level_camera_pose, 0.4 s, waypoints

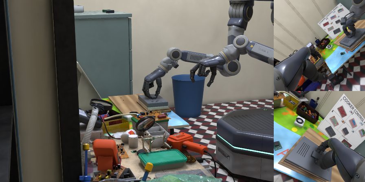R 69 514 2113, -4 100 0, -97 -4 -25, 18, tips 15 29 124, 24 62 125, 7 62 125, -10 43 56, -22 42 51. L 278 395 1870, -31 95 0, 95 31 2, 57, tips 15 -10 124, 23 -83 125, 6 -83 125, -10 -41 66, -21 -39 59. Base. Camera 903, 0 23 97, 100 2 0
R517629778496600500403496475018t500500500i500500500m500500500r500500500l500500500 L570599717469595500595531502057t500500500i500500500m500500500r500500500l500500500 B500500500

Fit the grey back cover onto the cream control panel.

R518628778497600500403497475004t503524492i498488496m499489495r500499500 L569599718469595500595531502057
